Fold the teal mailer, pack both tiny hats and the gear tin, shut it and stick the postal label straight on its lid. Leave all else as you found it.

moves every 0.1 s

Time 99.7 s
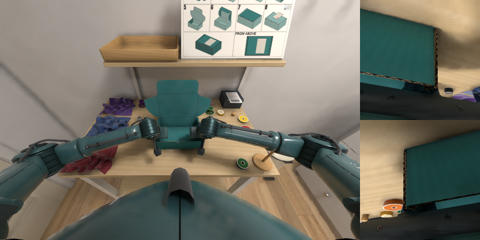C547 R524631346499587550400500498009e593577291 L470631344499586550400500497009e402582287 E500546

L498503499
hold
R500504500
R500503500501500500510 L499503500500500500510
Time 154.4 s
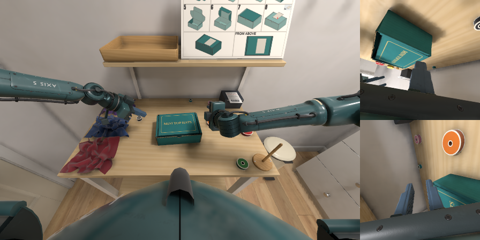C547 R536598359496550587502587450029e605540294 L457601352559574532453500588000e387517285 E500546

R550505517e527496474
R551505517500501500500
R551505517500502500500
R551505516
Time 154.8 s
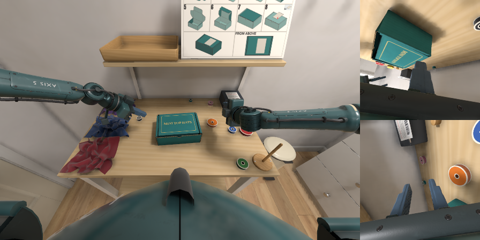C547 R557600366498550587501587450034e615540283 L457600352559574532453500588000e387517285 E500546

R549506517
R549507519499502500500e511499484
R546510523e504499494
R541514528500502499500e498502504
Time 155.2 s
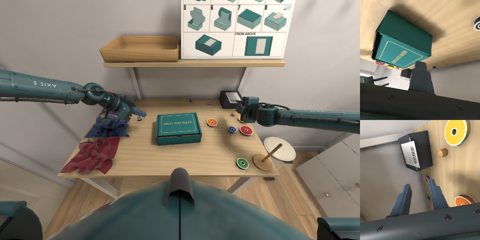C547 R577603374499550586500586450034e620540277 L457601352559574532453500588000e387517285 E500546

R527522534
R514526536500502500500
R504519527
R500510514
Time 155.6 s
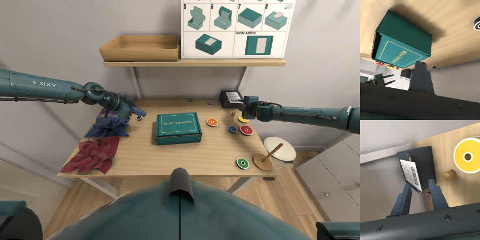C547 R586612387502550587499587450034e615544284 L457600352559574532453500588000e387516285 E500546

R499504505
R499502503
hold
R499500501
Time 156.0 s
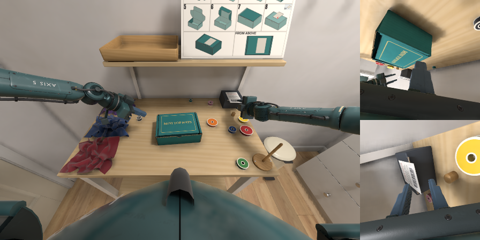C547 R585613389502550587499587450034e613545285 L457600352559574532453500588000e387516285 E500546

hold
hold
R500502510500500500494
R500504520
R500505520
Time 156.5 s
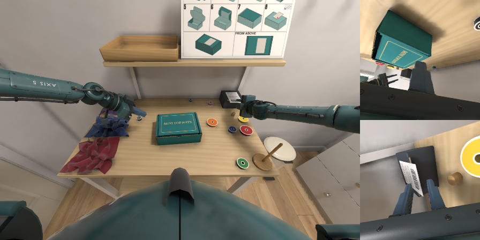C547 R585614393502550587499587450028e611546288 L457600352559574532453500588000e387516285 E500546

R500504513
R500501507
R500501505
hold
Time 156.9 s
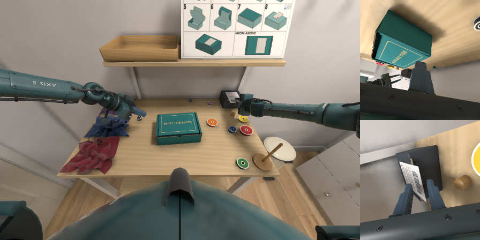C547 R586615397502550587499587450028e608548291 L457600352559574532453500588000e387516285 E500546

hold
hold
R500500500500500500472
R500500500
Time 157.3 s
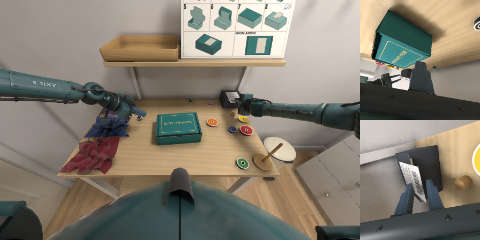C547 R586615397502550587499587450020e608548291 L457600352559574532453500588000e387516285 E500546

hold
hold
hold
hold
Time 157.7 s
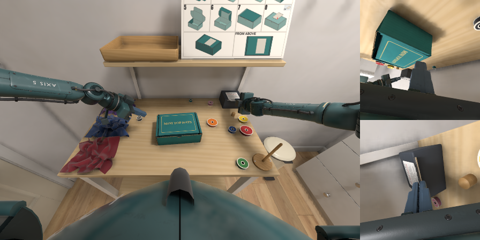C546 R586613398502548588498588452001e608548291 L457600352559574532453500588000e387517286 E500546

hold
hold
hold
R500503498
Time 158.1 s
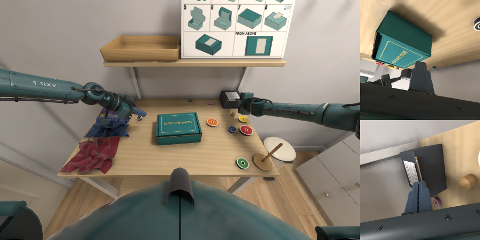C546 R586613398502548588498588453001e608548291 L457600352559574532453500588000e387517286 E500546

R501495498
R501488497
R501478497
R500471497
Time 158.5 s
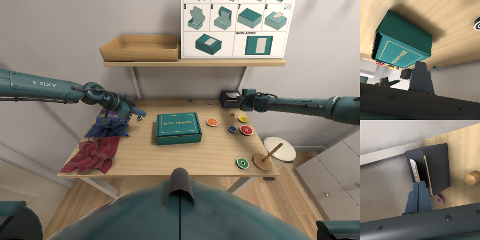C547 R586606397501549587499587451000e609543290 L457600352559574532453500588000e387516285 E500546

R499468497
R498462488e512475486
R494459479500499499500e519482477
R480468473500498500500
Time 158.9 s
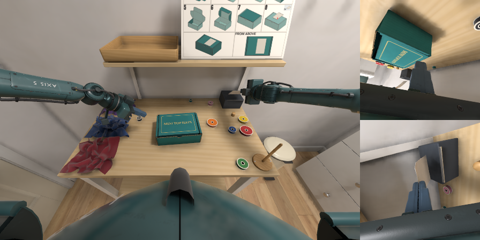C547 R584591391501550587500587450000e614534284 L457601352559574532453500588000e387517286 E500546

R465482471
R455494473500499500500
R453500474500499500500
R451504475500498500500e490501512
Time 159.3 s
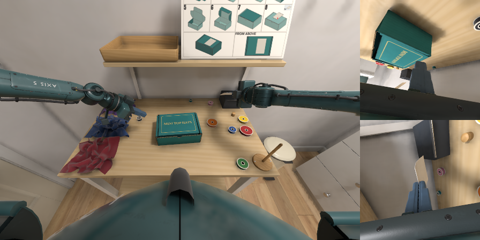C547 R566589380499550586501586450000e616533283 L457601352559574532453500588000e387517285 E500546

R451505476e486501516
R451505476500498500500e484503518
R451505476e481504520
R451505476500498501500e477504522
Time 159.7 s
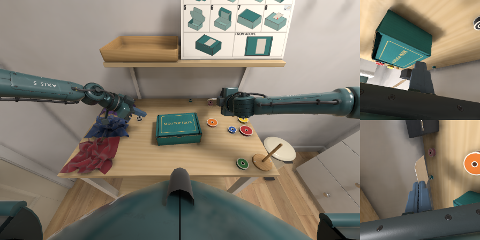C547 R545591370497550586502586450000e609534290 L457601352559574532453500588000e387516285 E500546

R451506476e476506522
R452504476501498500500e471506523
R452506475500498500500e466505524
R451504476
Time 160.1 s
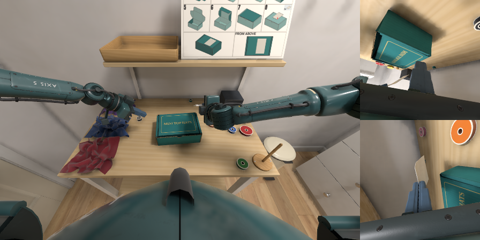C547 R525593360495550586503587450000e598536299 L457601352559574532453500588000e387517285 E500546

R451505476500499500500
R452506475500498500500
R455504477e460509517
R467503483e468505512
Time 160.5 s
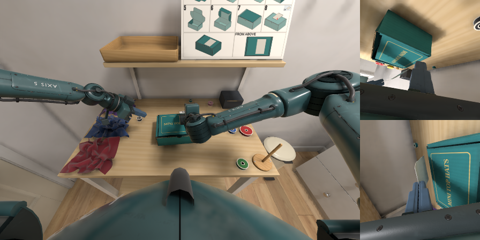C547 R506595350494550586504587450000e581540307 L457601352559574532453500588000e387517286 E500546

R480502490e480501507
R491501496e490501503
R495500498
R497500499
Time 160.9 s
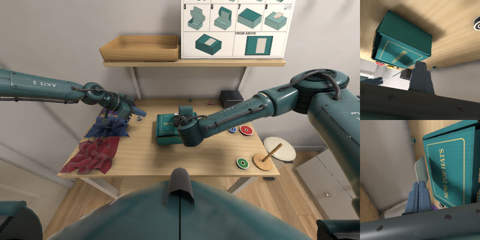C547 R502595348494550586504587450000e575540309 L457600352559574532453500588000e387516285 E500546

hold
hold
hold
R500507501
R499513502501501500500
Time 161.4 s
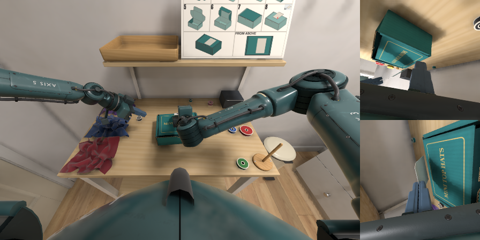C547 R502595348494550586504587450000e575541310 L457600352559574532453500588000e387516285 E500546

R499516499502502501500
R499514496504501501500
R500513494506500500500
R500513493507500500500 L504500501
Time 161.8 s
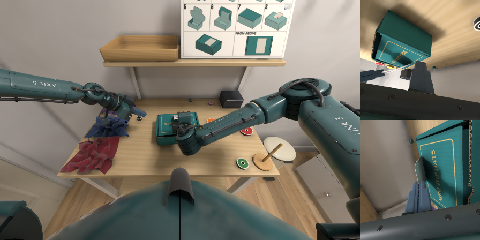C547 R502601347495545589503589455000e572547310 L457600352559574532453500588000e387516285 E500546

R500513492507500501500 L522502507500498499500e513502514
R501513493508500501500 L542503514501497498500
R501513494509500501500 L554503517501497498500
R500514495509500501500 L555503517501497499500
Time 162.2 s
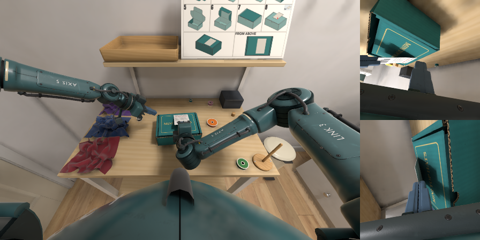C547 R502607344495535594502594465000e569553310 L471602356559573534450500587000e397516294 E500546

R500514496510500501500 L554506516501497499500
R500513496510500501500 L553510515501496498500
R500508498507500500500 L550519512501496498500
L544526508501497498500
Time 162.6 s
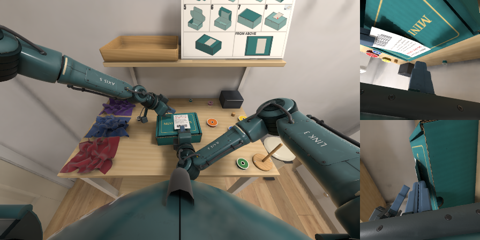C547 R502612343495522597501597478000e565560309 L493606363559572538446500584000e418517305 E500546

L526524504501498499500
L509516502
L499510501
L499507500
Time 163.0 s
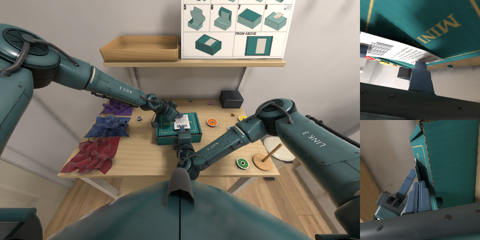C547 R502612343495522597501598478000e565560309 L500614364559571539444500583000e425522308 E500546

L499504500
hold
hold
R500499500500500500514
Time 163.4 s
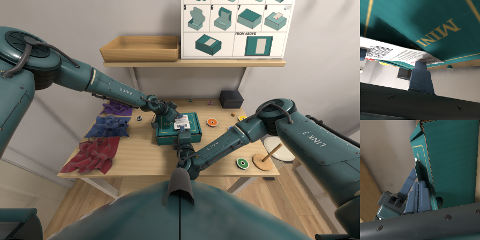C547 R502612343495522597501598478000e565560309 L500614364559571540444500583000e425523309 E500546

R500498500500500500512
hold
R500499497
R501496485e504506498
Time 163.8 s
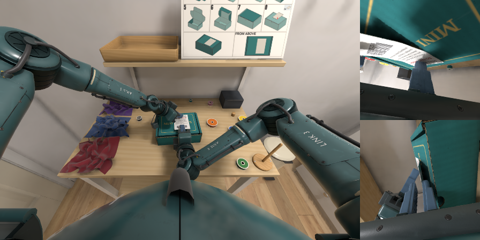C547 R502611343495522597501598478012e565560309 L500614364559571540444500583000e425523309 E500546

R505491473500500500538e513515494
R521483474e533517488
R538478483e552510483 L500501500
R550479493e563500478 L500493500
